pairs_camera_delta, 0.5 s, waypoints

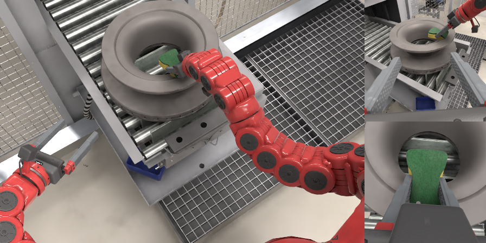R -20 -171 1156, -35 -13 93, 84 -48 24, 40. L -244 22 866, 40 -61 68, 91 32 -25, 80. Camera 1868, -1 -47 -88

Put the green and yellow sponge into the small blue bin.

R: position x=+2 y=+52 z=-62 rotation rx=+0.9 ry=-1.2 rz=-0.6 grip=-2 | L: position x=-1 y=+1 z=-1 rotation rx=+0.0 ry=-0.1 rz=+0.0
